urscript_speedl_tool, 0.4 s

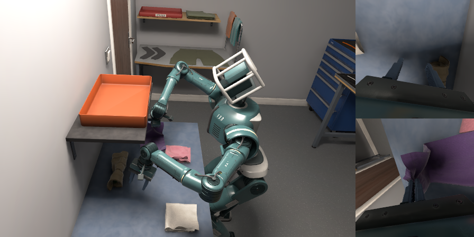R -101 909 1279, -21 82 52, 11 55 -83, 4. L -132 930 821, -26 97 -2, -91 -24 33, 58. Base. Camera 1028, 3 56 83, 100 -6 0

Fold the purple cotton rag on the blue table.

speedl(in_tool([0.000, 0.002, -0.001, 0.00, 0.00, 0.00]), a=5) # right
rq_move(255) # right
speedl(in_tool([0.000, 0.000, 0.000, 0.00, 0.00, 0.00]), a=5) # left
rq_move(120) # left
set_base([0.000, 0.000, 0.000])
